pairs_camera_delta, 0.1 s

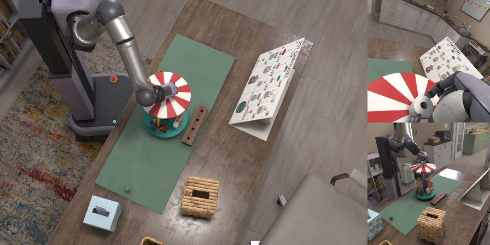R -69 -128 1471, -16 1 99, 94 -31 16, 17, tips 13 18 104, 13 56 106, 6 38 53, -8 36 47. Base. Camera 1671, 4 -35 -93

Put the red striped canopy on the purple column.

position x=-1 y=+3 z=+7 grip=-15 thumb thumb_x=+2 thumb_y=+23 thumb_z=-7 index index_x=+4 index_y=-22 index_z=-8 middle middle_x=+0 middle_y=+0 middle_z=+0 ring ring_x=+0 ring_y=+0 ring_z=+0 | base forward=+0 left=+0 turn_left=+0.0
